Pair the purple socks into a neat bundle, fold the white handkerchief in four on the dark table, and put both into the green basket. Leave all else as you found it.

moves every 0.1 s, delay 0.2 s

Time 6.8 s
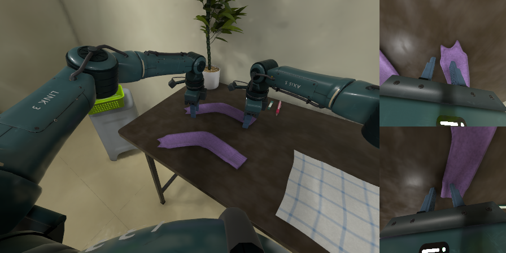C543 R556602365501600505530495595034e584539294 L503602382502600505529495595035e451534327

R500506500500500500466 L500506500500500500465
R500505500 L500505500
hold
hold
hold
hold
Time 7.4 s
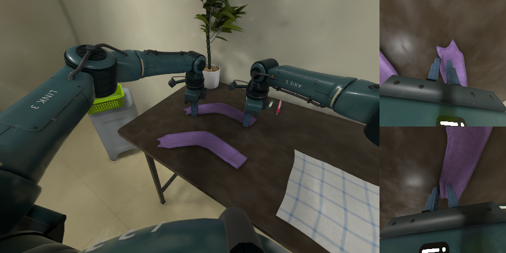C543 R556602365501600506530494595011e584538293 L503601381502600506529494595008e450533326

hold
hold
R500504499 L499504499
R499494497498500500500 L498494497e499492500
R497481495 L496481495498500501500e497485499
R496467494498500500500 L495467494498500501500e495481498
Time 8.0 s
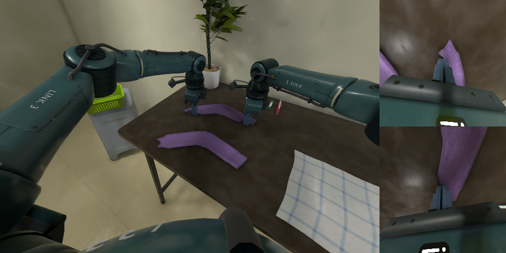C543 R556602364501600505530494595002e585538293 L503601381502600505529494595002e450532326

R495460494498500501500 L495461493498500501500e494480497
R494459493498500501500 L495460493498500501500e495480497
R495461493498500501500 L496462493497500501500e497482496
R496468494498499500500 L496468495e498485496
R497476496498499500500 L497477496
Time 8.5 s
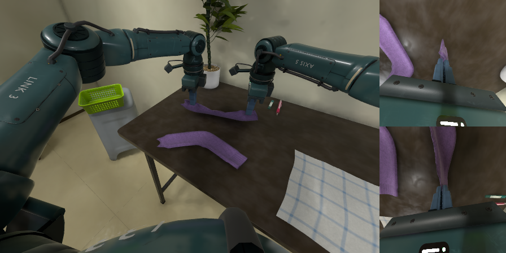C543 R554583361500600502530498595002e585528292 L500583377501600502529498596002e447521324

R498487498 L498488498
L500495500499500500500
L500500500
hold
hold
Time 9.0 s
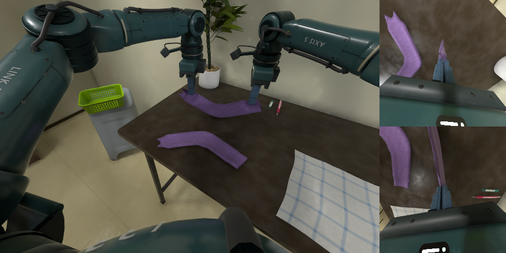C543 R553574359500600500529500596002e584524291 L499574376500600500529500596002e446518323

hold
hold
hold
hold
hold
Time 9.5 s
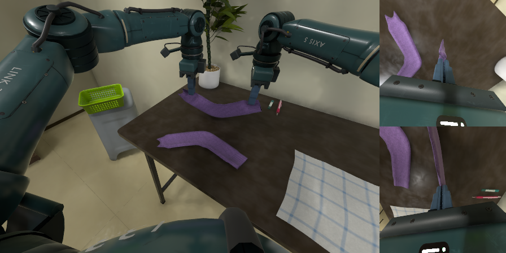C543 R553574359500600500529500596002e584524291 L499574376500600500529500596002e446518323

R492496489 L493496489
R484493477 L484493476
R477493467 L478493466e459486492
R476499462 L476499461e458488489
R479513462e516497491 L479512461e464496491
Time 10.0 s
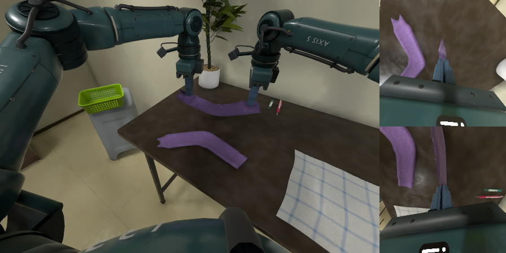C543 R548572353501600501529499596002e589522289 L495572369500600501529499596002e435515321

R484527464 L484526464
R488534468 L488534468
R491536471 L490535471
R493529477499500501500 L492530476
R495523482 L494523482
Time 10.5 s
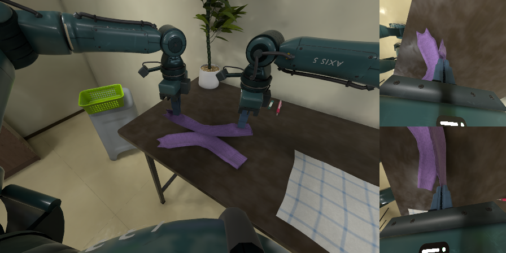C543 R539584334500600501529499596002e597525285 L486584350500600501529499596002e419517318

R496520485 L495520485e495504499
R495520485 L495519485e496503499
R495519486 L496518486
R496516488 L496516487
R498510493 L498510493
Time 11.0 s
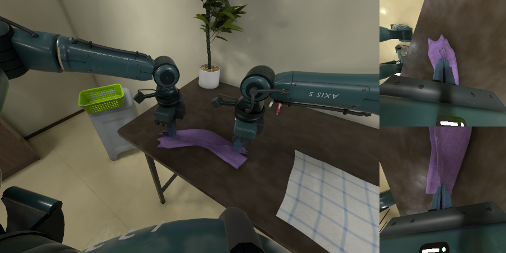C543 R536596324500600500529500596002e599530285 L483596340500600500529500596002e415520317

R500503497500500500520 L499503498499500500520
hold
hold
L500500500
hold
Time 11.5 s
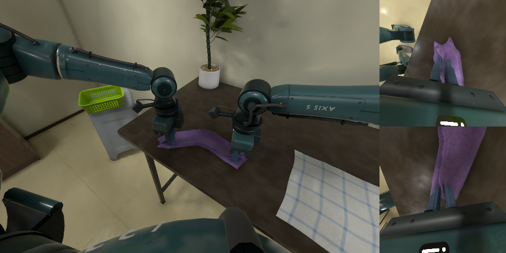C543 R535600321500600500529500596022e599531285 L483600338500600500529500596019e415521317

hold
R497499492 L497499491
R495497483500500500525 L494498483500500500527
R498491481500497500500 L493492482501503500500
R503483484500493500500 L494485487500506500500
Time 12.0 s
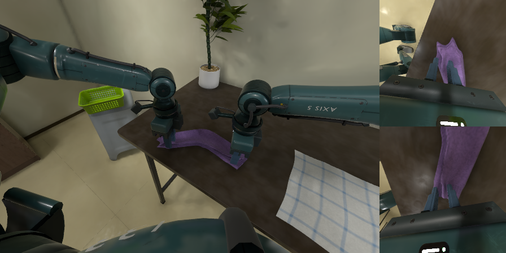C543 R534599318500600500529500596028e600530284 L481599334500600500530500596022e413521316

R512473490500488500500 L496476495500512500500
R521467495500482500500 L496472502500518500500e495488493
R529474496499476500500 L496481505500524500500
R534485495499472500500e523495477 L495492507500528500500
R537493495500469500500 L495499508500530500500
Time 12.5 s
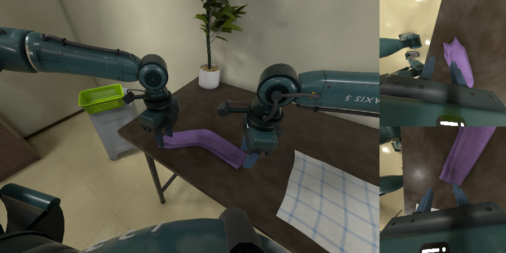C543 R543586313500600500502500600047e608525277 L479588332501600500554500584046e408517312

R538495495500468500500 L495500508500531500500
R537498495500469499500 L496501508501530500500
R536499496500470499500 L495501507501529500500e498501499
R531497496500474500500 L495503505500525500500
R525494497500479500500 L497504505500521500500
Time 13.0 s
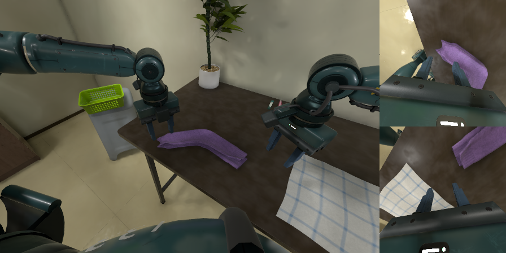C543 R561583310500600500452500588047e619526265 L476588335500600500588500547049e407520312

R517494498500485499500 L498504504500515500500
R512495499500490499500 L498503503500509500500
R506497499499495500500 L499502501500504500500
hold
R500501500500500500500 L500500500
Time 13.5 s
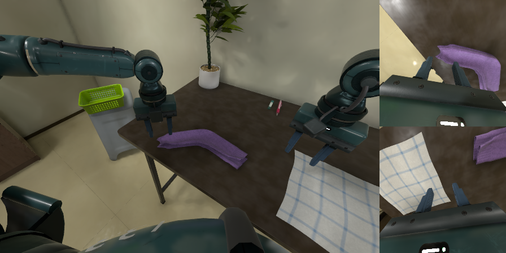C543 R571581309500600500427500569047e625528256 L475590337500600500598500518049e406521312

R500501500
L500500500500501500500
L499504502501504499500
L498509505501507497500
L498513507500511496500
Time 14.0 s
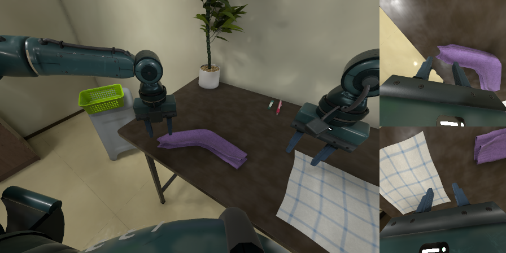C543 R571581309500600500427500568047e625528256 L475590338501600500599499516049e405522312

L498515508500512495500
L498517506500509496500
L499518503500505498500
L500518501e502504502
L500516500
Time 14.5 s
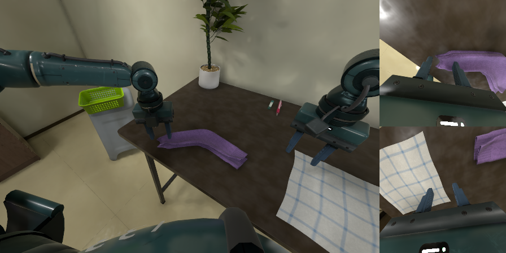C543 R571581309500600500427500569047e625528256 L474599341507600499600493499049e403527312

L500508500
L500507499500500500500
L500507499500500500460
L500507499499500499460
L500507499499500499460
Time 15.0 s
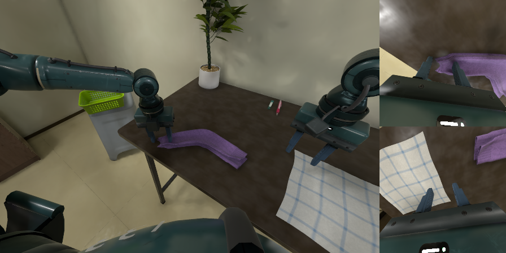C543 R571581309500600500427500569047e625528257 L473601341506600501600494499044e404527313

L500507499499500500490
L499507499499500500490
L498507499499500500490
L499507499499500501490
L498507498499500501493
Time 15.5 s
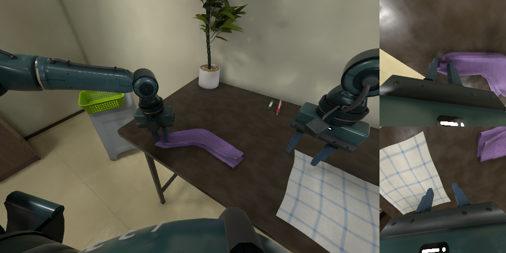C543 R571581309500600500427500569047e625528257 L474601341508600501600492498014e403528312

L497507498499500501493
L497507499499500501494
hold
hold
hold
L497507499499499502490
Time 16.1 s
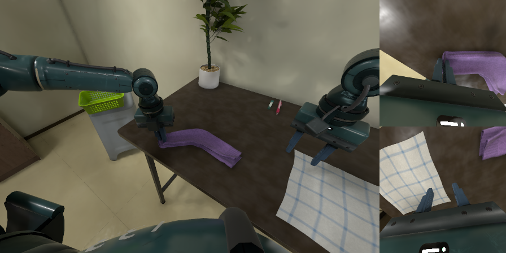C543 R571581309500600500427500569047e625528257 L474601341509600500600491498005e403528312

hold
hold
L500502499500500502500
L505493499500501503500
L511482499500502504500
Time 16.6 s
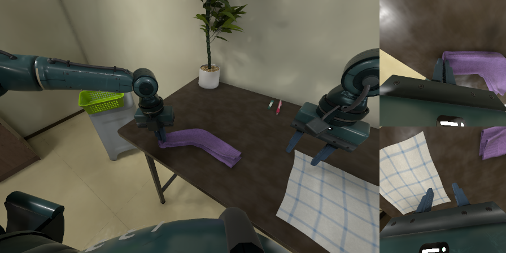C543 R571581309500600500427500569047e625528257 L474601341508600500600492498004e404527313

L516472499500502504500
L516471499500501504500
L512476499500501503500e515484504
L508485499500501502500
L503494500
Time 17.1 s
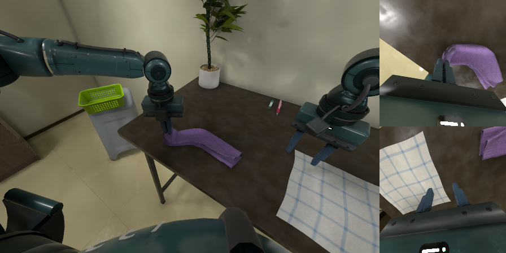C543 R571581309500600500427500569047e625528256 L481589341501600500600499496004e412521315

hold
hold
hold
L510494498500504500500
L521489497500508500500
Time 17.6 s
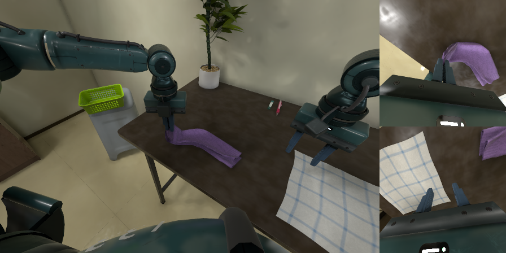C543 R571581309500600500427500569047e625528257 L482587341500600500600500495004e413520316

L532490497500511501500
L538496497500513500500
L539507497500513500500e536501511
L535517498500512500500e535506510
L527521497500508499500e526507507
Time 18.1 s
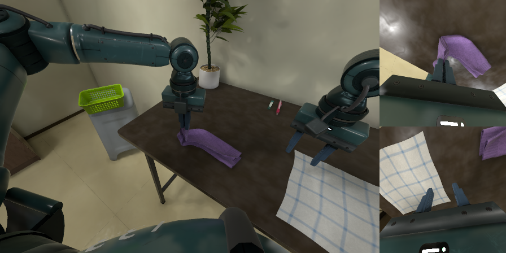C543 R571581309500600500427500569047e625528257 L499585339500600500597500476004e428518321

L518521496500504499500e516509505
L510519496e510510504
L506516497e507509503
L503510499e503503501
L501504500500500500518e500500500
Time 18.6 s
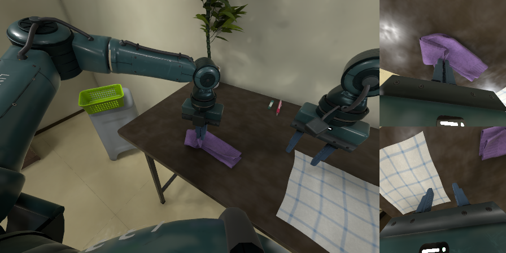C543 R571581309500600500427500569047e625528256 L508595338500600500595500468004e437523324

L500500500
L500500500500500500500
hold
hold
hold
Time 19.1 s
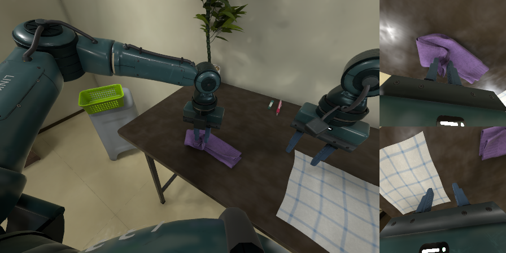C543 R571581309500600500427500569047e625528256 L508596338500600500595500468022e438523324

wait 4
L501500499
L509499497
R499500500 L517498494
R497501501 L516494494
R494501502 L508489496
R488502504 L489481503
R482504505 L469477509
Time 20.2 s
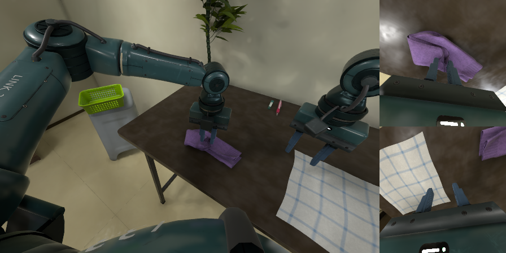C543 R570581309500600500427500568047e624528258 L514594336500600500595500468022e442522324

R478504506e488496518 L456480513e458490491
R476503507 L452487514e457493489
R475502507 L451492514e457499488
R475503507500499500500 L450495515e457503486
R475504508 L450496515e459504484
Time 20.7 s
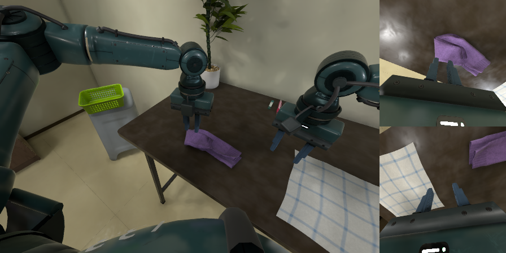C543 R560583312500600500427500568047e618526267 L495585341500600500595500468022e422519319

R475505508 L450497515e463505483
R475505507 L450498515e465506482
R475506507 L450498515e469507482
R475508508 L451497515501500500500e471507481
R476510507 L453496514e474507481
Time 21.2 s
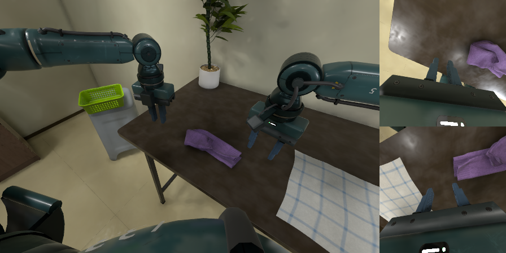C543 R546585316500600500427500568047e608526277 L467583348500600499595499468022e402522310

R480509506 L461495511e481505485
R486507504 L471495508
R493504502 L484497505
R498502501
hold
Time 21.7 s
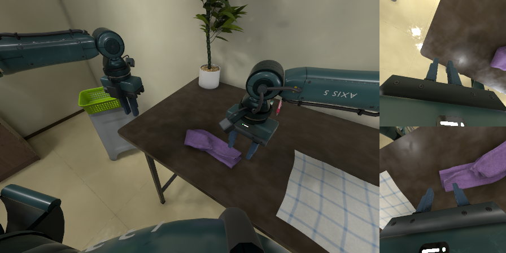C543 R536590319500600500427500568047e601528284 L446581354501600500595499468022e392525302

R500500500
hold
hold
R501505501501496501500
R501511502502493503500
R501516502503492504500
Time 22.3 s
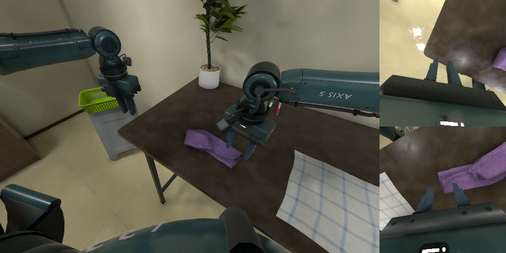C543 R535590319500600500426500567047e601529283 L446581354500600500595500468022e392525302

R501518502503493503500
R500518501502495502500
R500517501
R501516500
R500514500
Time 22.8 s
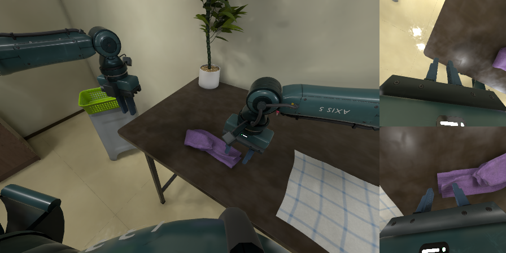C543 R536599320495600504419493558047e603534282 L446581354500600500595500468022e392525302

R500508500
R500508500500500500460
R500508500500500500460
R499508500500500501460
R501508499499500500467
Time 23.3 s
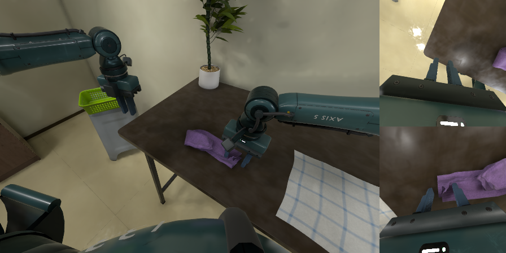C543 R536602321495600504419493558038e603536283 L446581354500600500595500468022e392525303

R503508498
hold
hold
hold
R502507499
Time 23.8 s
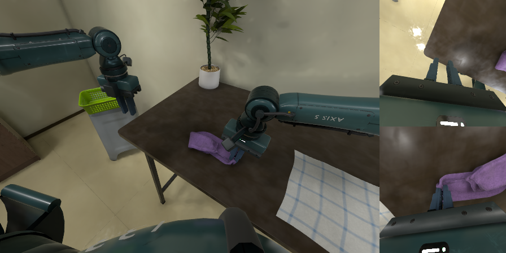C543 R535602321493600505419492557004e604536283 L446581354500600500595500468022e392525302

R498498501498500498500
R493486505497500497500
R487473509498500497500
R485466510498500497500
R487470509498499497500
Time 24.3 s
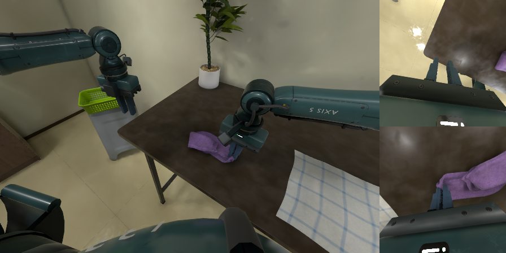C543 R533597322496600502418496558004e601534284 L446581354500600500595500468022e392525302

R491477507498499498500
R495488504499500499500
hold
R500500500
hold
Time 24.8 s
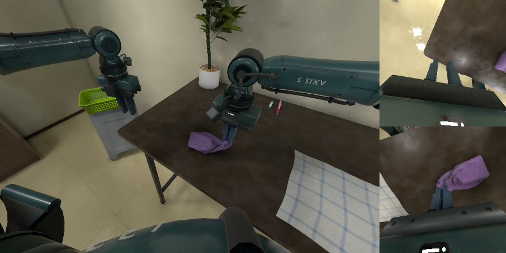C543 R528586326500600500418500557004e593528288 L446581354500600500595500468022e392525302

R499498501
R491491506500499499500
R482485512500497499500
R473493519500496500500
R468506523500496500500
R470516521
